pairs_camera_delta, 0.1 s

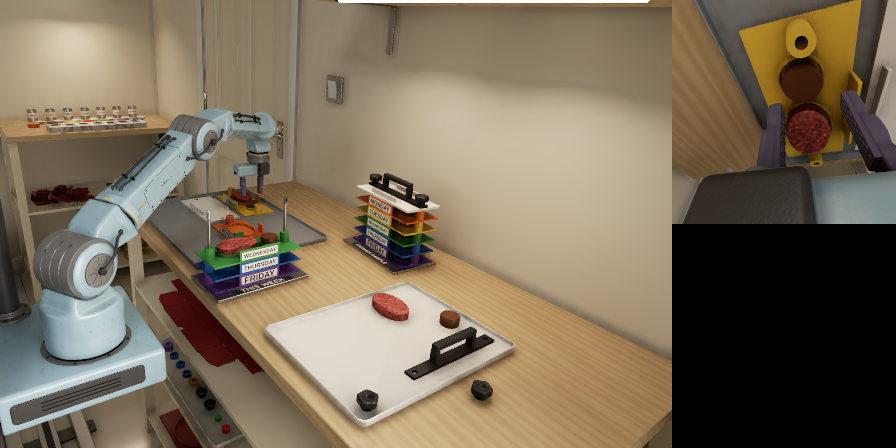R -244 -108 1583, -7 93 36, -80 16 -58, 46. Base. Camera 546, 6 -93 -36

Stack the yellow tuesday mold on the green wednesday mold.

position x=-33 y=-6 z=+0 rotation rx=-0.5 ry=-0.1 rz=+0.1 grip=-35 | base forward=+0 left=+0 turn_left=+0.0
